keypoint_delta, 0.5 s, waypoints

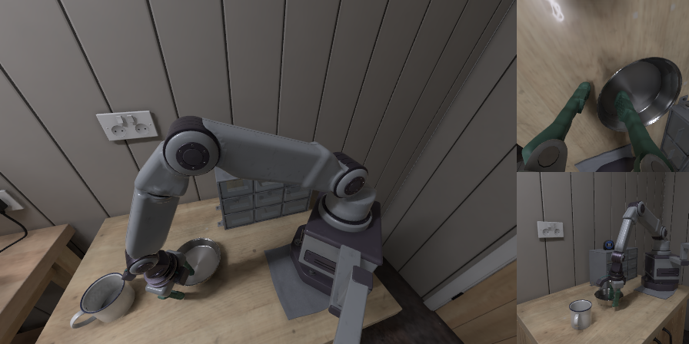R -208 522 220, 3 98 20, 21 -20 96, 41. Camera 565, 0 57 82, 100 0 0

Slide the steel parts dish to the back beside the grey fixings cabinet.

R500509502509491538492507461
